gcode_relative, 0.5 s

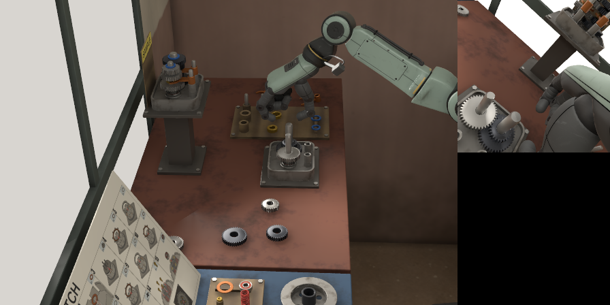R 549 67 110, 1 0 -100, 89 45 1, 31, tips 22 22 132, 21 91 134, 8 53 90, -13 48 79. Base. Camera -75 1550 1079, 39 -74 -55, -90 -44 -5

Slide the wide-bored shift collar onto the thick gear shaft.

G91 G1 X20.0 Y-41.9 Z-13.8 A0.5 B0.0 C-20.5 S24.4
M100 (thumb) -0.5 2.8 0.5
M100 (index) -0.4 -1.0 -0.2
M100 (middle) 0.3 0.0 0.6
